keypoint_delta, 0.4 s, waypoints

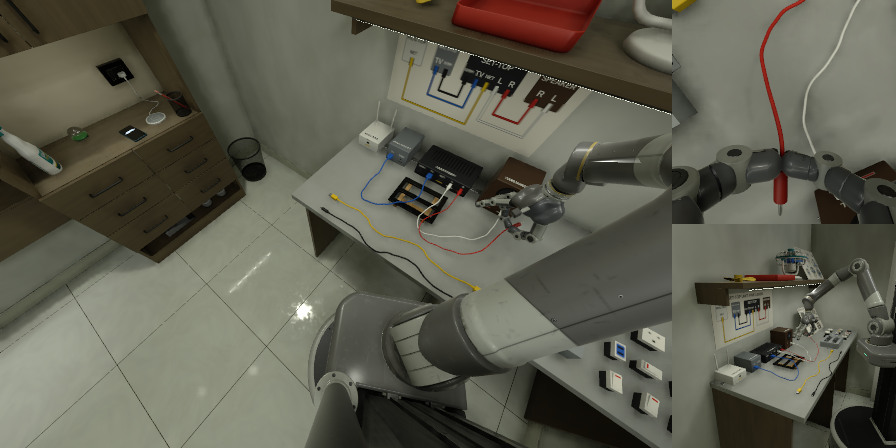R 554 623 359, 0 100 0, -32 0 95, 0, tips 0 -14 158, 30 110 168, 0 8 160, -30 110 168. Base. Camera 740, 0 86 51, 100 0 0

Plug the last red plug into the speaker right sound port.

R472501532505500506492499499t500501499i500500500m500497498r500500500
